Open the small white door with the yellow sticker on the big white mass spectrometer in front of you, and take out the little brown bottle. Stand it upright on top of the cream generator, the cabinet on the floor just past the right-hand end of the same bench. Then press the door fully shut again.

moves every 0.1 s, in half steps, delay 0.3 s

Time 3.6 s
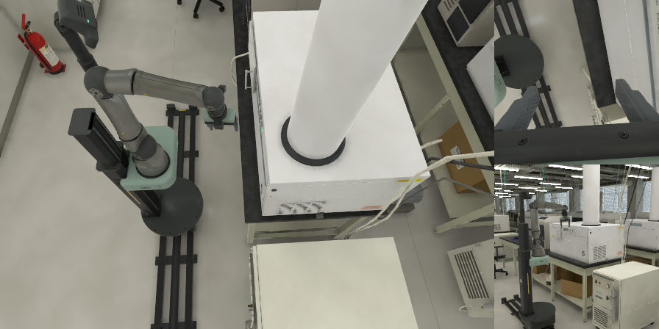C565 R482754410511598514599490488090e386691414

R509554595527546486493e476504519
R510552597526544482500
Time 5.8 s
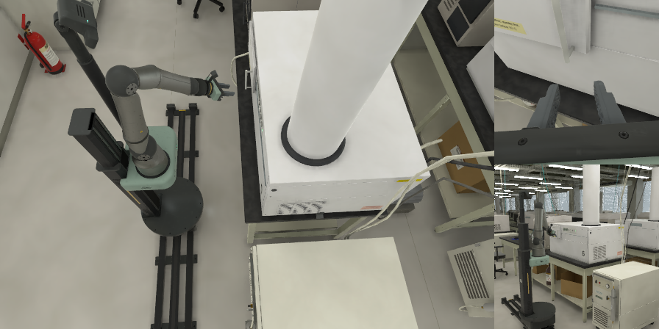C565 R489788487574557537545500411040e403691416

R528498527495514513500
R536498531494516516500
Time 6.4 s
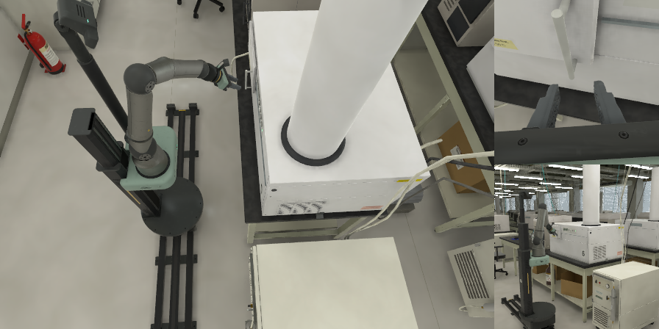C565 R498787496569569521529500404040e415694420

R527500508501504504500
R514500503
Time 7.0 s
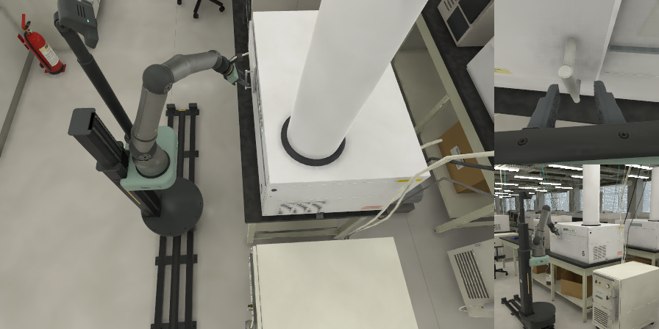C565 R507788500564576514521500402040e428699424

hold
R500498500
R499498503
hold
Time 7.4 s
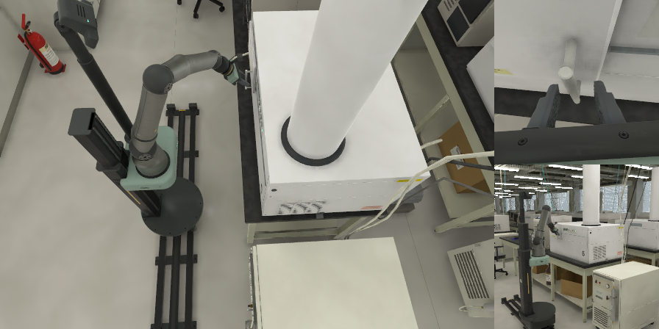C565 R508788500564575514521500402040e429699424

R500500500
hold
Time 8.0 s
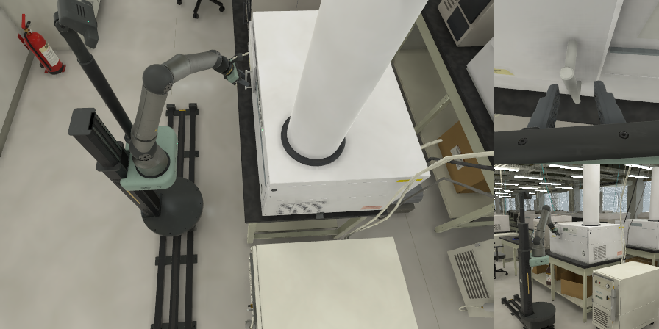C565 R508787500564575514521500402040e429699424

hold
hold
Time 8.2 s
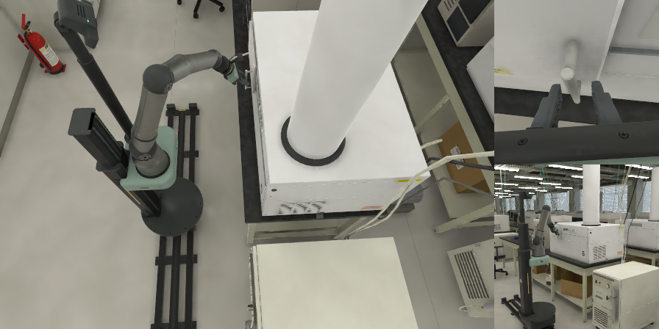C565 R508787500564576514521500402019e429699424

hold
R495500496500504500500
R488500496500506500500
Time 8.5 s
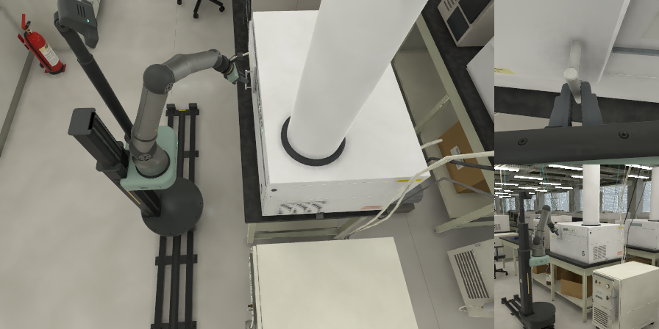C565 R507787501564576514522500402009e429699424

R468500500500510500500
R441500506500516500500
R421500515500518500500
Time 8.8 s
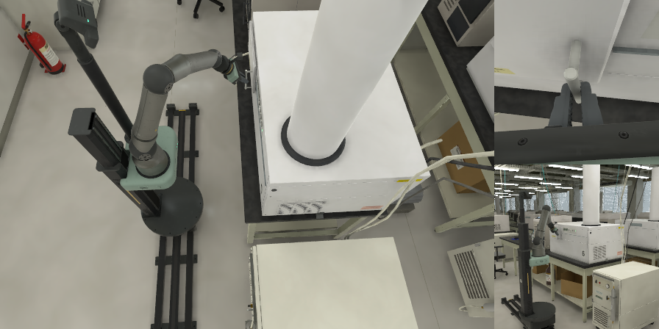C565 R507787501564576514521500402010e429699424

R411500522500520500500
R407500530500522500500
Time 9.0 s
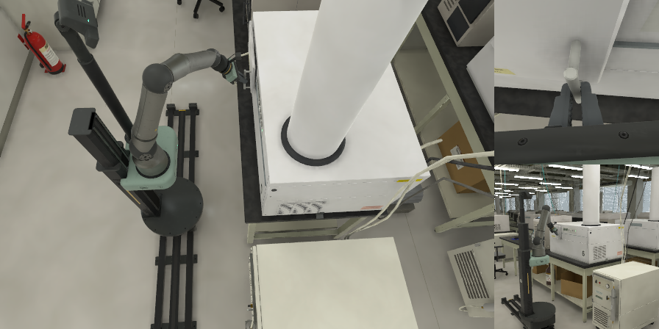C565 R505787501564576512518500402010e428699425

R406500540500522500500
R409500548500520500500
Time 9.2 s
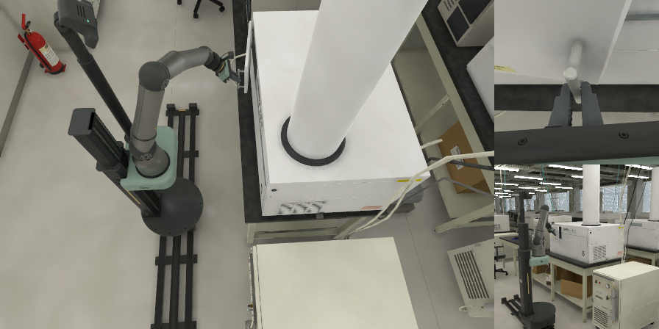C565 R496787502565575507510500401010e425698427

R412502555501520502500
R418502561501520502500
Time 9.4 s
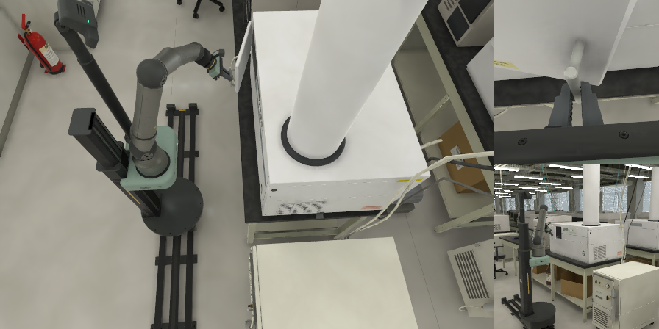C565 R486787505566575501501500400010e423698430

R424502569501520502500
R430502574500520500500
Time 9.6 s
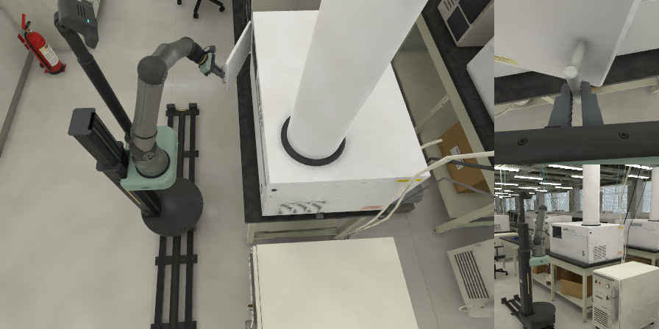C565 R478787509566575496494500400010e423700435

R436502580500520500500
R444502584501520502500
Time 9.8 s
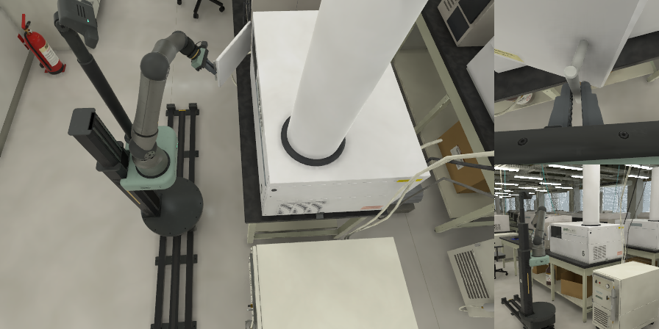C565 R469787515565575490485500401010e424703442

R452502589501520502500
R458500591501520502500
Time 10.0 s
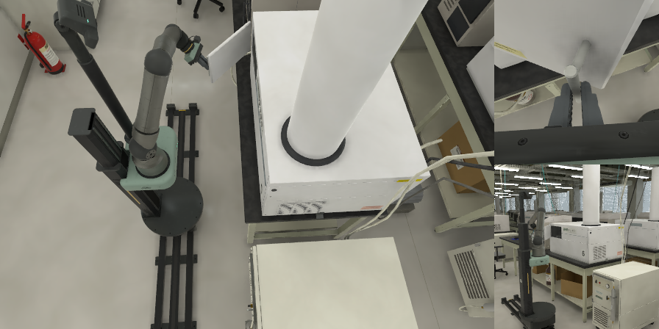C565 R459787524564575483474500403010e425707451

R468500592501520502500
R478500581500516500500
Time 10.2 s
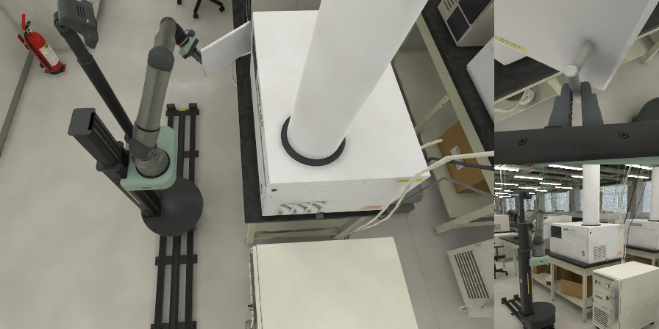C565 R452787533562575477466500406010e424713461

R488500561500512500500
R498502536
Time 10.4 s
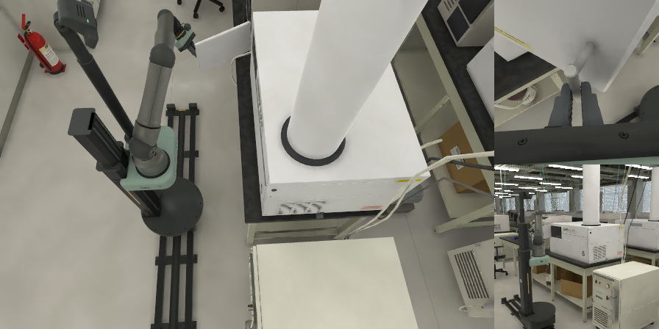C565 R447787543560575472458500409010e423722472

R503502515500502500500
hold
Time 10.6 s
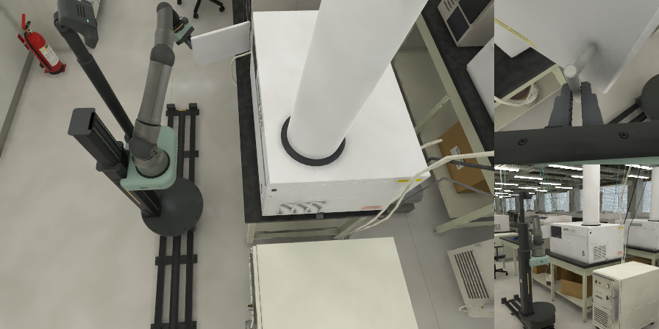C565 R444787550558575469452500412010e419731481

hold
hold
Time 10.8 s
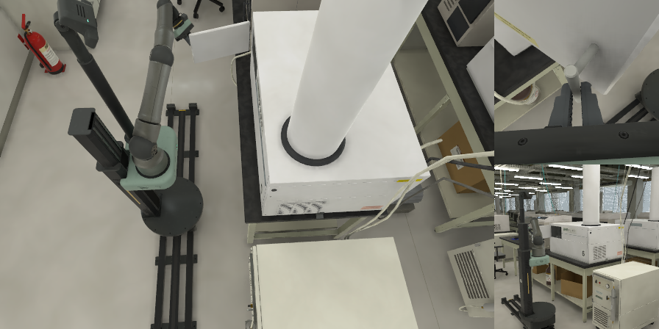C565 R443787556556575466449500414010e417736486

R500500500
hold
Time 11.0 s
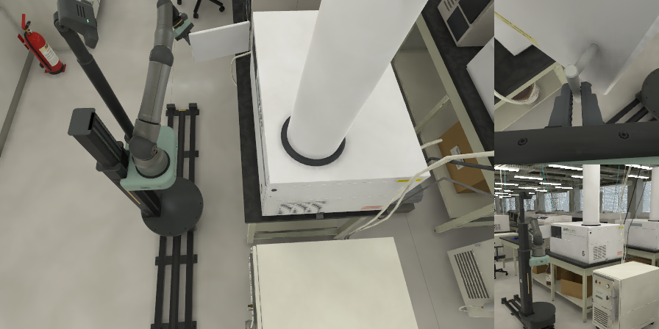C565 R443787556556575466448500414010e416737487

hold
hold
R501500502500500500513
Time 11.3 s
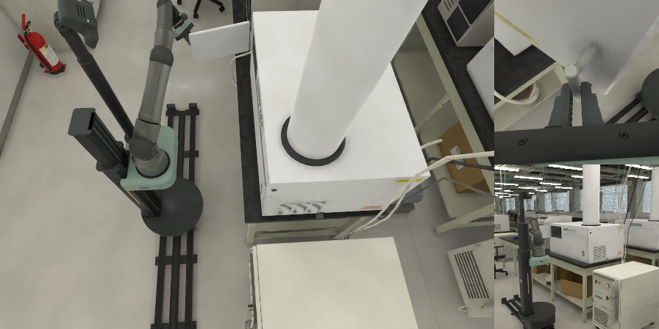C565 R443787556556575466448500414010e416737486

hold
hold
hold
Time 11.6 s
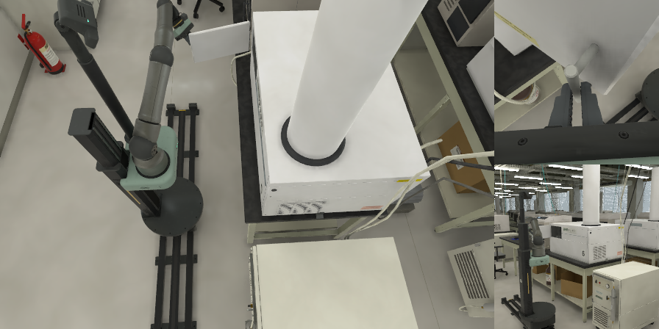C565 R443787556556575466448500414009e416737486

R492496506500498500500
R472488519500496500500
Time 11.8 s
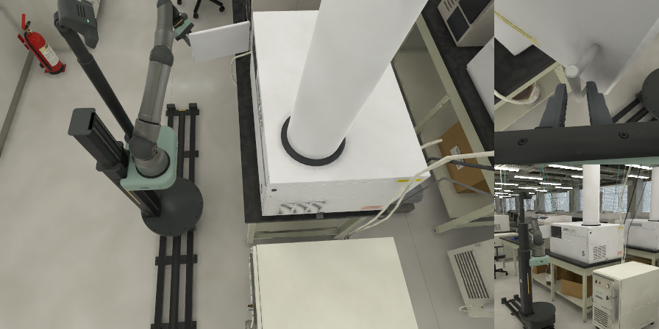C565 R443787557556575466448500414022e416737487

R454482522500492500503
R447480504500488500500
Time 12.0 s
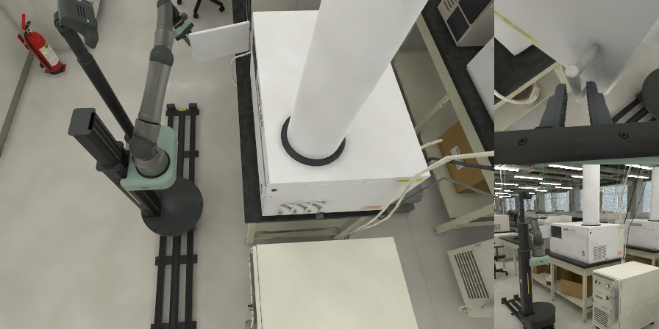C565 R443787557556575466449500414022e416737487

R451480478501484497505
R459488443499480496500
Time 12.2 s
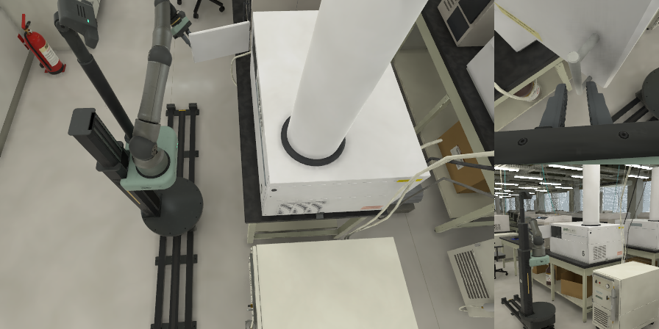C565 R440786559557575467450500414022e414738488

R473494417498478497505
R487498403498474497500
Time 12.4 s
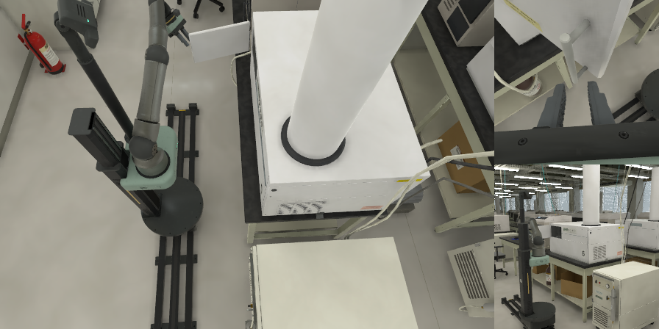C565 R434784560558575469454500411025e411737488

R500502401498472494507
R516504399497472492500
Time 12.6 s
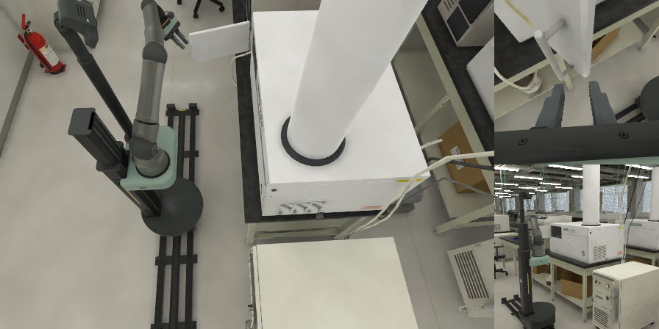C565 R429782552563574475463500407034e412728482

R531506404497472492506
R545506409499472491500
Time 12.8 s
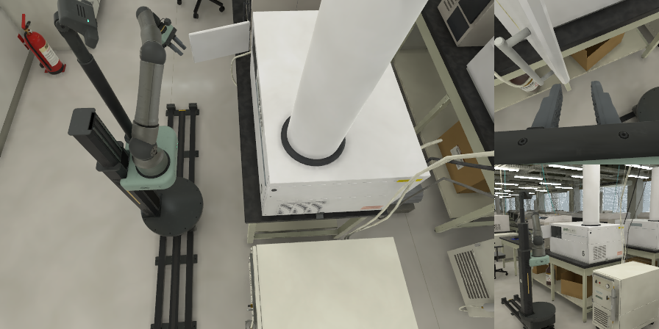C565 R428782541567572482473500404040e414718471

R560506421498476489505
R579508439497482488500
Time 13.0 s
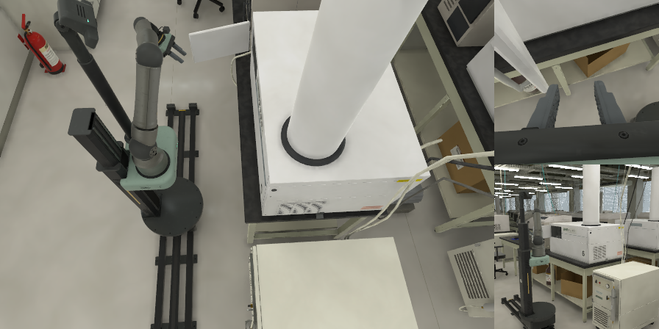C565 R430783530571570489484501401047e414709460

R595510462499488488503
R604508485501496487500
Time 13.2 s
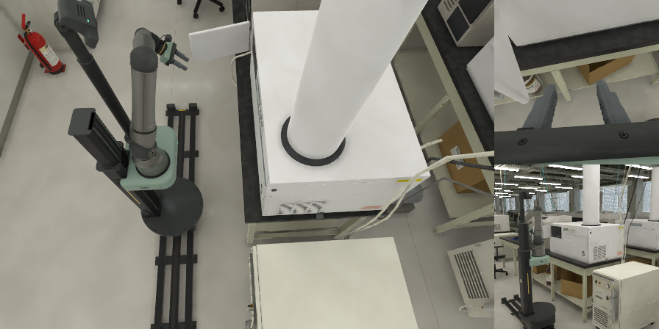C565 R434783523573568495492501400047e413702448

R606506503501502487500
R607508512499504488500
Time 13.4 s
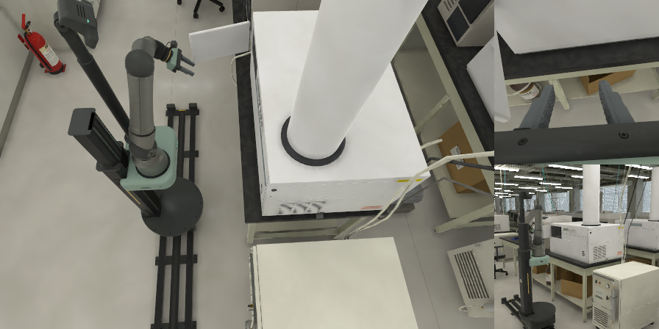C565 R445784514578563500501500400055e412698440

R606506510499504488504
R606506510501504487500
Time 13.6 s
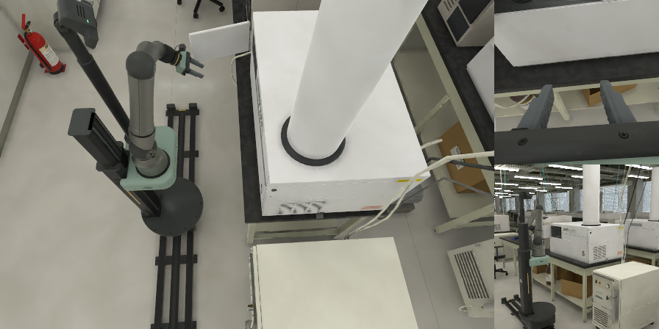C565 R456785513581559501501500400055e413698438

R606506510501502487500
R607506512501502487500
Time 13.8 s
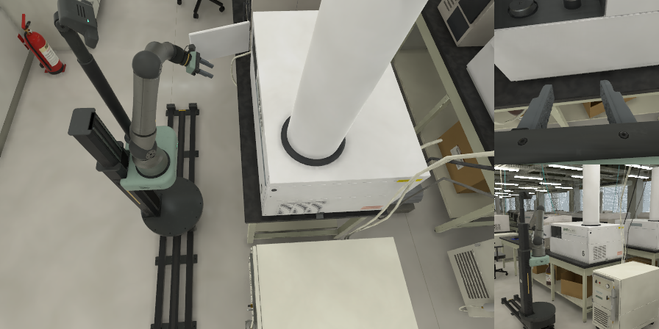C565 R468786514583556500500500400059e417700440

R607506512501504487504
R604508511499504488500
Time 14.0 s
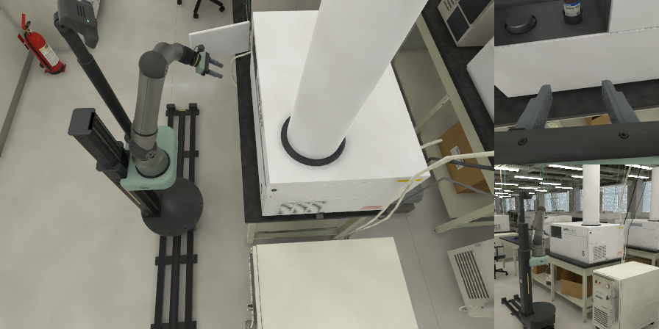C565 R480787515585552498498500400059e422702442

R592506510499502488500
R571504508500502490500
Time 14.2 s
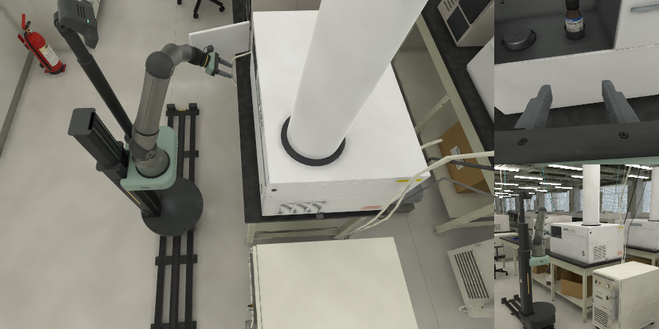C565 R492787516588548497497500400063e427705445

R548502506
R522500504501500497500
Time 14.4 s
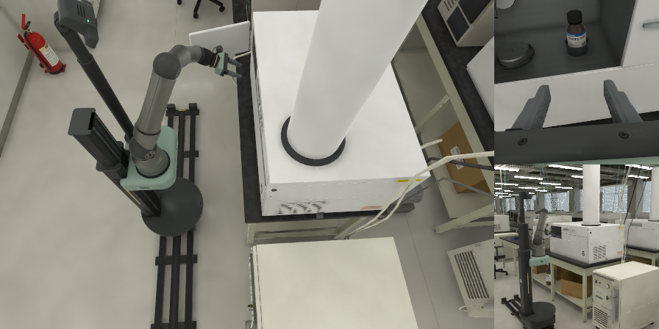C565 R503788516590544496495500400063e432708447

hold
hold
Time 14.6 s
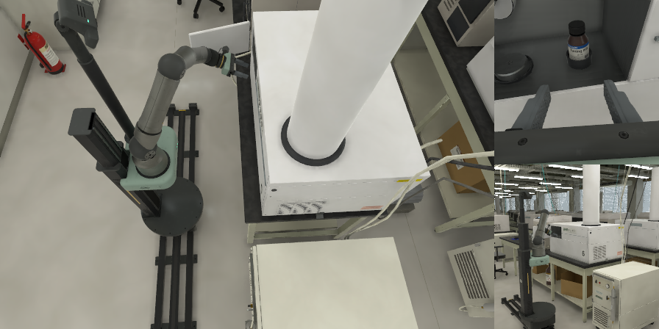C565 R510789517591541495495500400063e436711449

hold
R500500500
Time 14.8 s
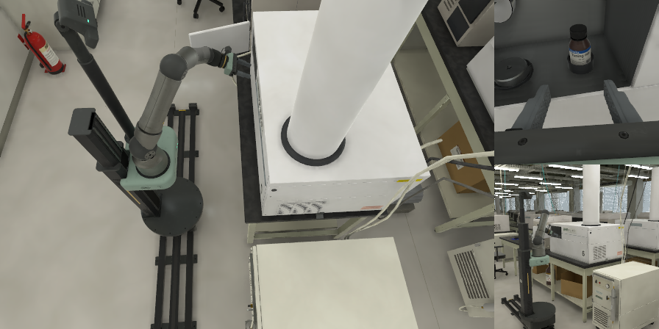C565 R512789517591541495495500400063e437712450

hold
hold
R499500498
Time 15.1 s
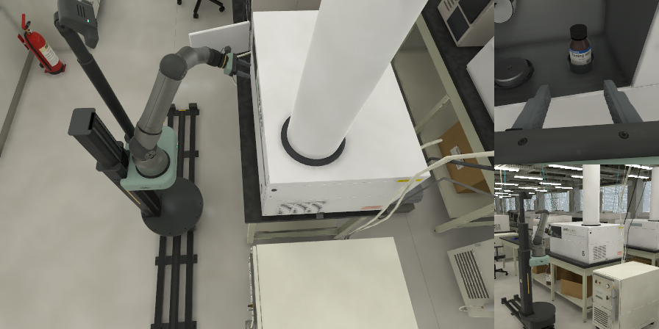C565 R512789517591541495495500400063e437712450

hold
R500500500
hold
R503500501
R519502496501502497500
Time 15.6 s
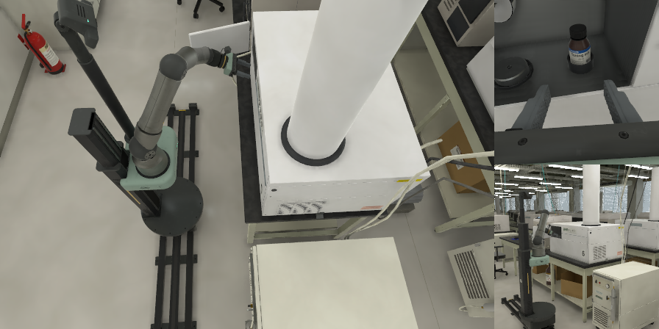C565 R512789517591541495495500400063e437712449

R544504494499504496500
R560508493498506494500
R566508491500506493500
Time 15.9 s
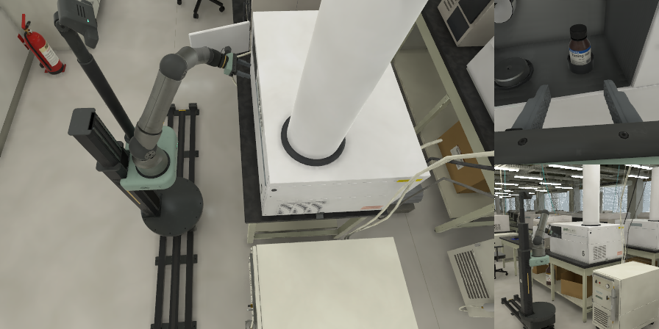C565 R512789517591540495495500400063e437712450

R565506492499504496500
R559506494
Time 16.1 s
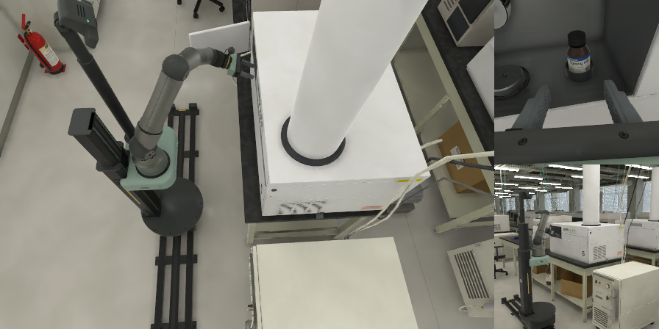C565 R518789516592539493493500400063e439714450

R548506496
R541504496502500499500
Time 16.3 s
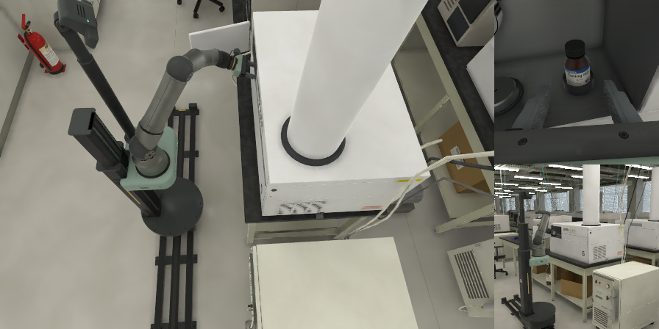C565 R526790515593536491490500400063e442717452

R535504495
R529504497
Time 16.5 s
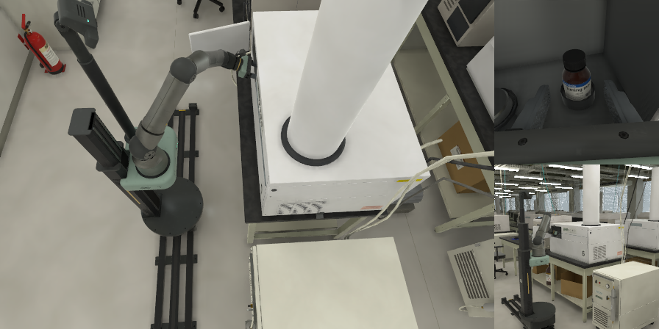C565 R532791515593536490490500401063e445719452

R519500499
R506500501
